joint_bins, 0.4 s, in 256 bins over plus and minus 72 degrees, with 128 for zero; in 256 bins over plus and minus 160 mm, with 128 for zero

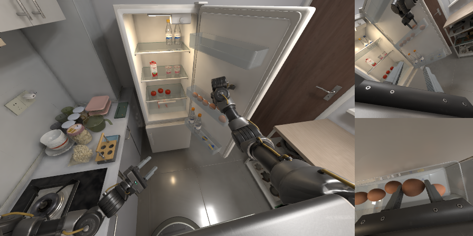R joints 51 18 -20 67 17 -108 54, 691 -422 470, 14 -36 -92, -93 -36 0, 55. L joints 33 43 -101 119 42 -11 -22, 415 61 398, 66 -75 -10, -51 -35 -79, 54. Torso joints 925. Base. Camera 130 -16 975, 70 -14 -70, -19 -98 0

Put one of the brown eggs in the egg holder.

120 134 112 165 127 134 131 121 128 127 129 132 129 120 125 125 128 128 128 128
